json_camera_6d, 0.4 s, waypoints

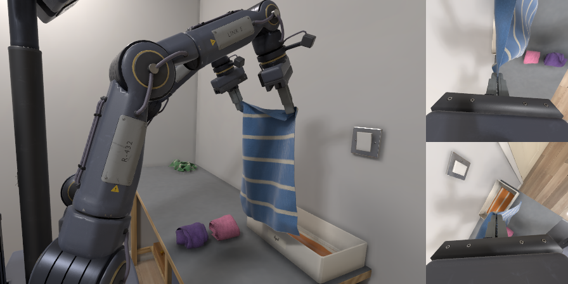R 199 -88 635, 41 84 35, -40 51 -76, 2. L 93 -124 845, 42 84 35, -79 52 -31, 2. Base. Camera 1231, 4 -99 -14
{"right": {"position": [0.199, -0.088, 0.635], "rotation": [0.823, -0.173, -0.542, -0.397, 0.508, -0.765], "gripper": 0.002}, "left": {"position": [0.093, -0.124, 0.845], "rotation": [0.447, 0.147, -0.883, -0.792, 0.523, -0.314], "gripper": 0.002}, "base": [0.000, 0.000, 0.000]}

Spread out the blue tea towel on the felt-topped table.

{"right": {"position": [0.198, -0.089, 0.636], "rotation": [0.823, -0.176, -0.540, -0.395, 0.507, -0.766], "gripper": 0.001}, "left": {"position": [0.093, -0.125, 0.846], "rotation": [0.439, 0.147, -0.886, -0.796, 0.521, -0.308], "gripper": 0.000}, "base": [0.001, 0.061, -0.002]}
